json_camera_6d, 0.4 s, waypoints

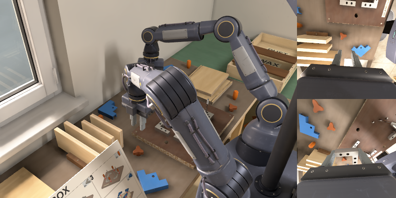R 7 -61 1290, -2 92 39, 100 3 -2, 72. L -38 94 1069, 0 80 60, 79 37 -48, 31. Base. Camera 908, 1 -80 -60
{"right": {"position": [0.007, -0.061, 1.290], "rotation": [0.036, -0.388, 0.921, 0.999, 0.035, -0.025], "gripper": 0.072}, "left": {"position": [-0.038, 0.094, 1.069], "rotation": [0.609, -0.477, 0.633, 0.793, 0.371, -0.483], "gripper": 0.031}, "base": [0.000, 0.000, 0.000]}

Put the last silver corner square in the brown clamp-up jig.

{"right": {"position": [0.084, -0.107, 1.289], "rotation": [-0.419, -0.331, 0.845, 0.902, -0.254, 0.348], "gripper": 0.057}, "left": {"position": [-0.038, 0.094, 1.069], "rotation": [0.609, -0.479, 0.632, 0.793, 0.370, -0.483], "gripper": 0.031}, "base": [0.000, 0.000, 0.000]}
